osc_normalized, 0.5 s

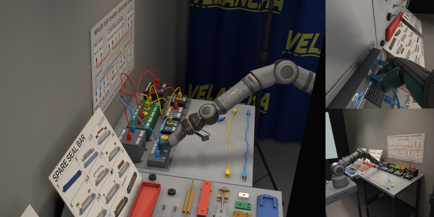R 717 177 53, 73 -30 -61, 34 94 -6, 3, tips 11 29 104, 13 51 105, 5 38 53. Base. Camera 452 1684 969, 15 -88 -44, -98 -19 3

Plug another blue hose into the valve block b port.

[0.003, 0.000, 0.000, 0.000, 0.000, 0.000, 0.72, 0.001, -0.070, 0.012, -0.004, 0.067, 0.010, 0.000, 0.000, 0.010, 0.000, 0.000, 0.000]
